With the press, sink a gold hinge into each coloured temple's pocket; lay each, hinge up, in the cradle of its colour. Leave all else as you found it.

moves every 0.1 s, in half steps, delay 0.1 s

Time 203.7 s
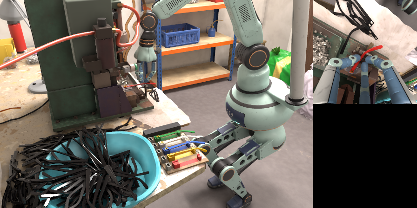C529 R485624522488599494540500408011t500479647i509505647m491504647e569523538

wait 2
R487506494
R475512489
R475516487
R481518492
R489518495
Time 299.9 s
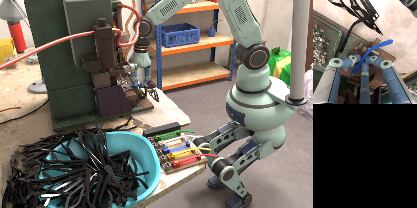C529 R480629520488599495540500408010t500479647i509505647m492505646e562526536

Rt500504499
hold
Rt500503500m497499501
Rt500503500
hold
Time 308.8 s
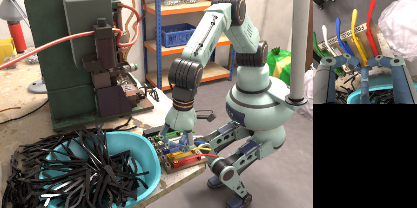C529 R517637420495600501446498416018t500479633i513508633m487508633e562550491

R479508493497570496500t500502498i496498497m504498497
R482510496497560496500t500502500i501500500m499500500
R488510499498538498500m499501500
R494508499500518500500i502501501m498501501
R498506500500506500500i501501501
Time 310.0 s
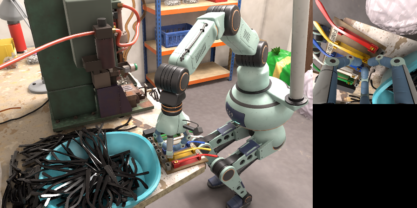C529 R512641419500600500408500461015t500484633i514508633m486508632e558556489

R500510500
R500510500
R500506500
hold
hold
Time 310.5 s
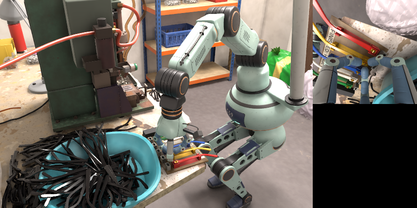C529 R512643419500600500408500460015t500484633i514508633m486508632e557557489

R500500500
R500502500
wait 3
Rt500505500i496497500m504498500
hold
Rt500505500i495497500m504498500
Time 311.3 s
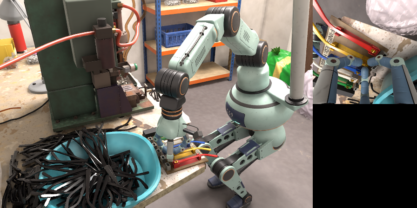C529 R512644419500600500408500460011t500486633i512507633m488507632e557557489

Rt500500499i498499498m501499499
Rt500501498i496498496m503498497
R500500502t500501498
Rt500501499i497499498m501500499
Rt500501500i496499499m502499500
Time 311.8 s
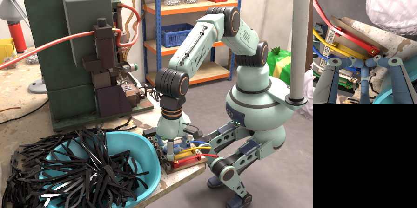C529 R512643419500600500408500460005t500489631i511504631m491505631e557557489

Rt500502500i495499498m502499499
Rt500502499m503498498
Rt500503498i494498496m504498497
Rt500502499i494498497m503498498
Rt500501500i498499499m501500500
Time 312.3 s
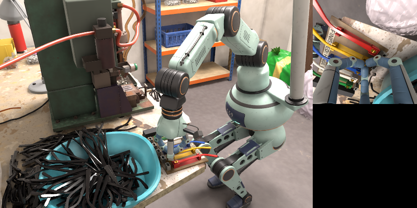C529 R512643419500600500408500460004t500491631i511504632m492504631e557557489

Rt500498500i501501500m499501500
Rt500496500i503502500m497503500
Rt500495500
hold
Rt500498501i501501500m498501501
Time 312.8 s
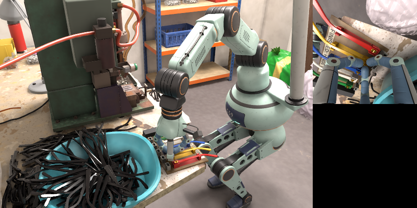C529 R512644419500600500408500460011t500487631i513506632m489507631e557557489

Rt500499501i500501500m498501501
Rt500499501
Rt500499501i500501501m498501501
hold
Rt500497501i502502501m497501501
R500498500t500497500i502502500
R500494500
R500486500
R500480500
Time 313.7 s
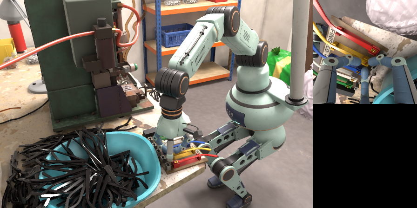C529 R512643419500600500408500460019t500482633i515509633m485509632e558556489

R500478500
R500480500
R500488500
hold
hold
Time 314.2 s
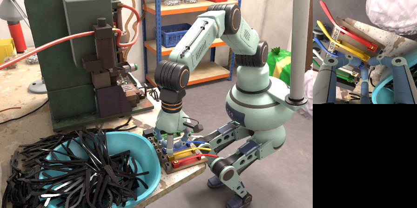C529 R512638419500600500408500460020t500482632i516509633m484509632e558555489

R495502511
R487502527
R479502542
R476504547
R478506546
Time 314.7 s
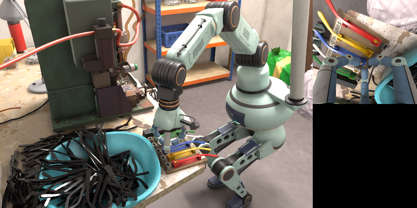C529 R509638424500600500408500460020t500482632i516509633m484509632e557552493

R481508538
R486508531500500498500
R492506519
R497504508
hold
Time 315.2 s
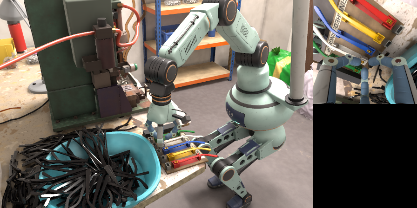C529 R505640433501600500408500460020t500482632i516509633m484509632e556549498

hold
R505500489t500501500m501500500
R513498473t500504498i495497497m505498497
R519498460t500501500i499500500m501500500
R524496453t500504498i494497497m505497497
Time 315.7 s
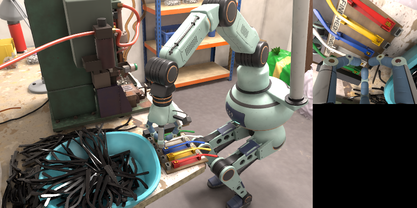C529 R506640431501600500408501460017t500483632i515509632m486508632e556550496

R524498453t500499501i501500501m499500501
R522500456500500502500t500503499i496497498m504497498
R514504469t500499502i502501502m498501502
R508504481t500499501
hold
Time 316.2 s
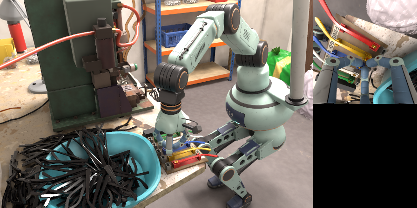C529 R512640420500600501408500460010t500486632i511506631m489506631e558555490

hold
R500500500
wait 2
R500504500
R500510500
R500512500498500498500
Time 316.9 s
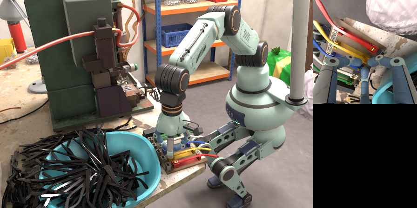C529 R512641419500600500408500460015t500484633i513508633m486508632e558556489

R500510500
R500506502
R500504500
R500502500
hold
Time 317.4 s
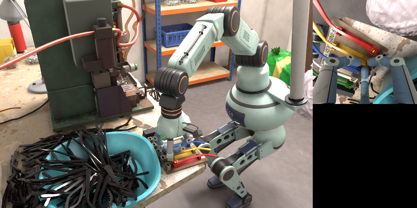C529 R512643419501600500408500460015t500484633i513508633m486508632e557557489

hold
R498500498
R499500496
hold
hold
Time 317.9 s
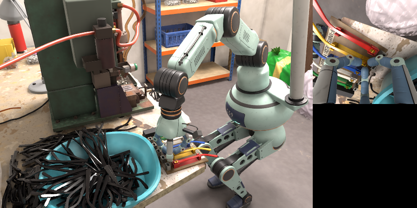C529 R512643418501600500408500460015t500484633i513508633m486508632e557557489

hold
Rt500505500i496497500m504498500
hold
Rt500505500i496497500m504498500
Rt500501499i498499499m502499499
Rt500503498i495498497m505497497
Rt500501499i498499499m501499499
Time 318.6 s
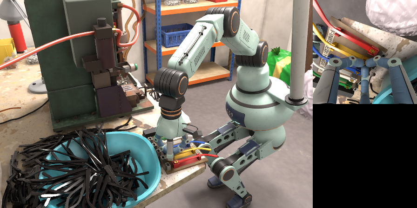C529 R512643418501600500408500460006t500489632i509505633m490506632e557557489

Rt500503499i496498498m504498498
Rt500505497i493496495m506496495
Rm507496495
hold
Ri492496494
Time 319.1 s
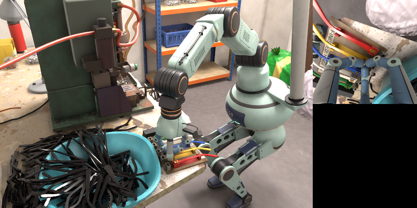C529 R512643418501600500408500460005t500489632i509505633m491505632e557557489

hold
hold
R500500502
R502498502
R502498502
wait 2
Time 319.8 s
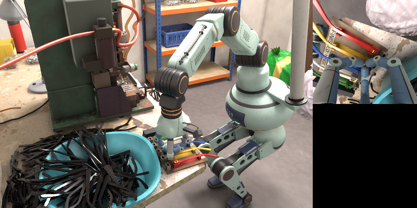C529 R512643419501600500408500460005t500489632i509505633m491505632e557556489

hold
R500502502
hold
R498504500
hold
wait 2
